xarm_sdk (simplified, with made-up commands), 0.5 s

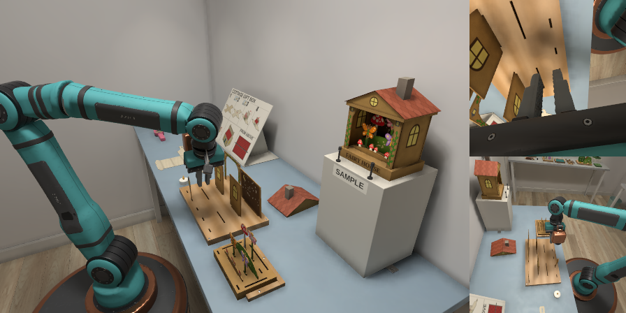R 368 -172 130, 3 29 -96, -99 11 0, 15. Camera 65 -889 587, 46 78 -44, 85 -52 -3
arm.set_servo_cartesian([368.4, -172.3, 130.1, 179.9, 17.0, -96.4])
arm.set_gripper_position(117)

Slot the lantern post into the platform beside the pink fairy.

arm.set_servo_cartesian([361.6, -68.5, 121.7, 180.1, 17.5, -96.3])
